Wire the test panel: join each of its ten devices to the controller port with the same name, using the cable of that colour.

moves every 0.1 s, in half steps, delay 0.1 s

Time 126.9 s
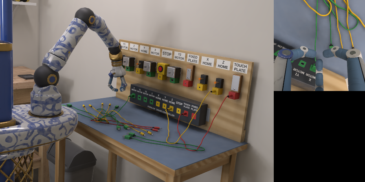C513 R483613737517598502442508581018t500483633i515509633m485508633e438512674

R500502451499562503500
R501502452499564503500
R501502452500564504500
R503502451500566504500
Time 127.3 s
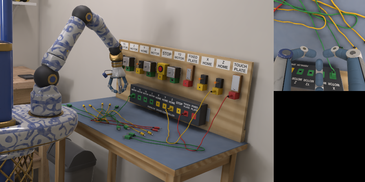C513 R483614727514599495485507599018t500483633i515509633m485508633e435510673

R505502450500570504500
R503500451502572503500
R502502450502572503500
R503502451501570502500
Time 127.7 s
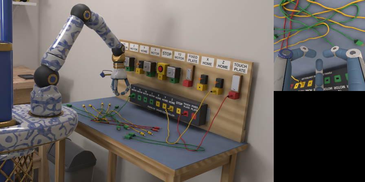C513 R483614716508599491536506593018t500483633i515509633m485508633e434508670

R503502451503572501500
R503502451503574501500
R502502450504572502500
R502502450503572501500
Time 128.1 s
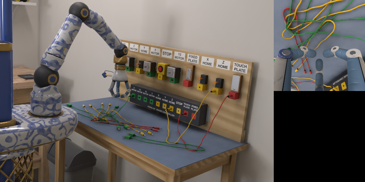C513 R483615706501600491579504561018t500483633i515509633m485508633e433506667

R502502450504572500500
R502502450504570500500
R502502450502568499500
R503504451502564499500
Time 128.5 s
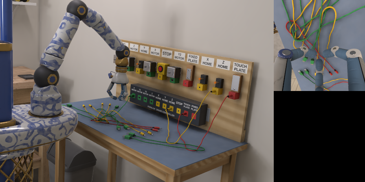C513 R484615695498600495599503512018t500483633i515509633m485508633e431504663

R503506451503562498500
R502508450502562496500
R501510452501560497500
R499514453501556497500
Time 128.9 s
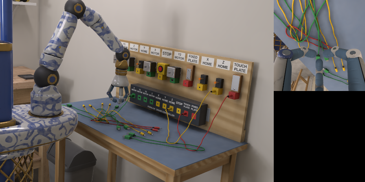C513 R484617684498600498594502465018t500483633i515509633m485508633e429502659

R500516455501552497500
R501516460501548497500
R501518464501544497500
R501520467499540498500
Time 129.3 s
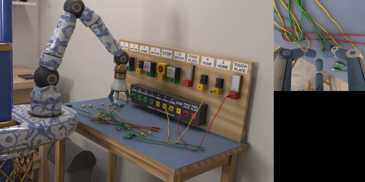C513 R484620675499600500574501433018t500483633i515509633m485508633e429502657

R501520471499534498500
R500520474499522498500
R501518478499510498500
R499512487
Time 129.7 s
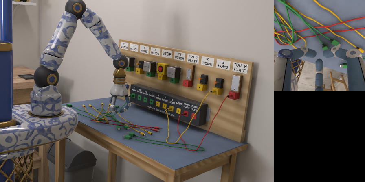C513 R484624669500600500559500419018t500483633i515509633m485508633e430502658

R500504496500500500500
hold
hold
R501508502500518500500t500501500i498499500m502499500
R504516502500540500500t500503498i496497497m505497497
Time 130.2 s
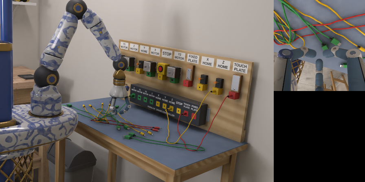C513 R484626668500600500557500418018t500483633i515509633m485508633e431503658

R507524503500554500500t500501500i498499500m501499500
R506528501500564500500
R506532501500568500500m499501501
R507534503499566498500
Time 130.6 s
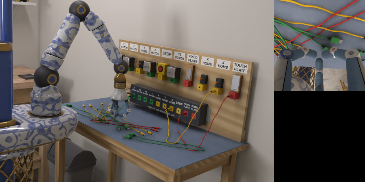C513 R485631668500600500523500403013t500485632i512507632m488507632e434505662

R507536503499558498500
R504534502500546500500
R503534501500528500500
R503532501
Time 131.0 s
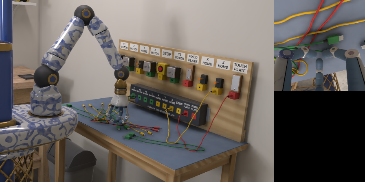C513 R486637669500600500484500401014t500485633i513508633m487507633e439510669

R500526500
R500518500
R500510500
hold
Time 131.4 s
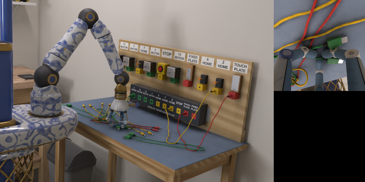C513 R487644669500600500476499403014t500485633i513508633m487507633e443513671

R499504498500500500500i501500500
hold
Rt500503500i498498500m502499500
Rt500505500i496497500m504498500
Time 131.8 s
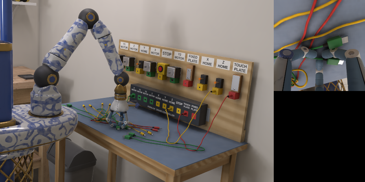C513 R487644669500600500476500403014t500485632i513508632m487507632e443513670

hold
Rt500499500i496498500m504497500
Ri496498500m504497500
Ri500501500m504497500
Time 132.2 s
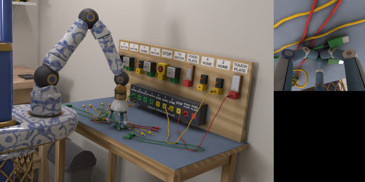C513 R487644669500600500476500403007t500487633i510505633m490506633e443513670

R500504500i500501500m505497500
Rt500502499i497500498m503499498
Rt500504498i493497496m506497496
Rt500507497i489496493m509496493
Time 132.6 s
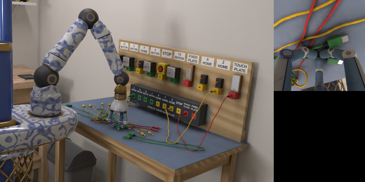C513 R487644669500600500476500403007t500486632i510504633m492504633e443513670

Rm509495493
Rt500506497
hold
Ri492497495
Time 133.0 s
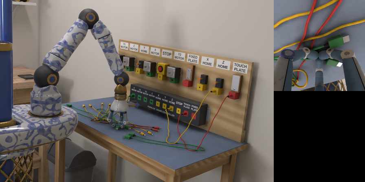C513 R487644669500600500476500403001t500489631i507502631m493503631e444513670

Rm508496495
R499500498
R499494498t500505498
R499486498
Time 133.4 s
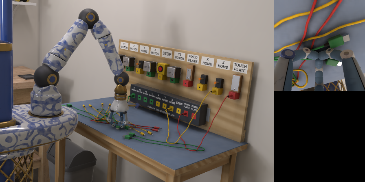C513 R487644669500600500476500403001t500489631i506502631m493503631e443513670

R499482498i492497495
R500478500m508496494
R500472500
R500468500t500505497
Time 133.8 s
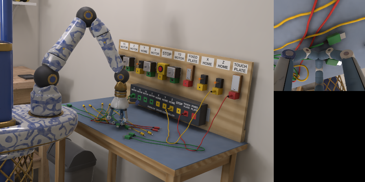C513 R487640669500600500476500403000t500490631i506502631m493503631e441511670

R500462500
R500460500t500503499i494498497m506497497
R502464499t500501499i496500498m504498498
R502472499
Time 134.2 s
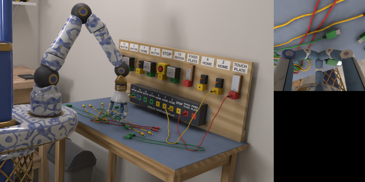C513 R487632669500600500476500403000t500490631i506502631m493503632e435507667

R500484500t500502499
hold
hold
hold
R504492510500484500500i495499498
